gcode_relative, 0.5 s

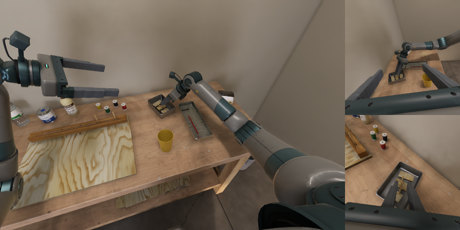R 790 -173 73, 47 43 -77, 68 -74 0, 28. L 600 61 381, 31 -84 -44, -95 -27 -14, 128. Camera 134 -23 648, 67 -20 -72, -29 -96 0

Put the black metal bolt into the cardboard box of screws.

T1 G91 G1 X-20.5 Y-50.2 Z10.5 A-0.3 B0.0 C18.6 S28.2
T2 G91 G1 X0.1 Y-0.5 Z0.0
